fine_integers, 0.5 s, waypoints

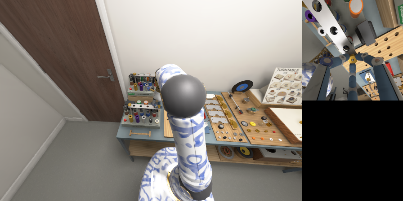R 473 123 1060, 0 -1 -100, 48 -88 0, 19, tips 0 -18 147, 16 8 146, -15 9 147. Base. Head 3 48. Camera 19 156 1613, 67 4 -74, 5 -100 0
47250,12297,106024,30374,7834,-39,1910,0,-1755,14696,1573,797,14649,-1507,882,14660,0,0,0,547,8371

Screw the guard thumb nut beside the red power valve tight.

47281,12236,106086,30414,-7739,37,410,0,-779,14248,284,225,14034,-410,139,14046,-3,-9,-3,549,8371
